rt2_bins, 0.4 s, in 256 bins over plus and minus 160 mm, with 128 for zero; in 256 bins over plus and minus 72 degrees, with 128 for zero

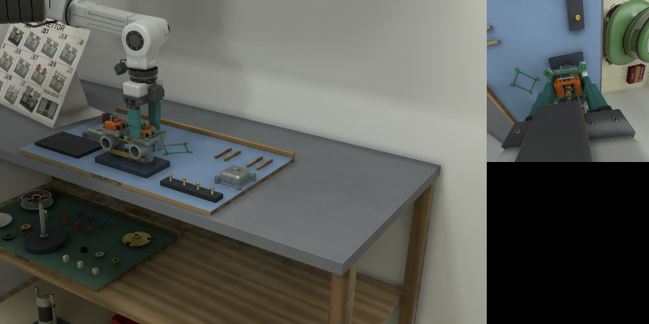R 623 -62 120, 0 0 -100, -100 2 0, 60. Base. Camera -581 -1080 705, 78 48 -39, 53 -85 2

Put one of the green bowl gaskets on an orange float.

0 128 128 125 128 128 128 102 128 128 128
